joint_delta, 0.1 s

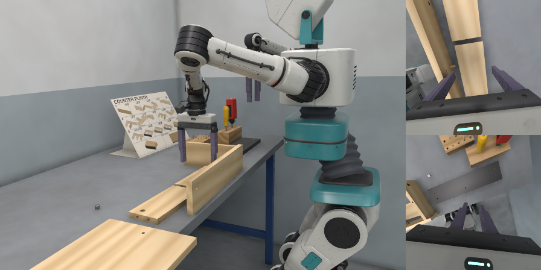R joints 111 65 -85 118 -70 107 -95, 362 -291 248, 0 0 -100, -49 -87 1, 36. L joints 116 38 -125 113 -78 66 -26, 411 174 82, 0 0 -100, 100 -5 0, 112. Torso joints 316. Base. Camera -112 1170 420, 44 -87 -21, -90 -44 -3

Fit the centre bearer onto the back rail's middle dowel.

R500499500499500500500500 L481497492496482485505500 B500500500
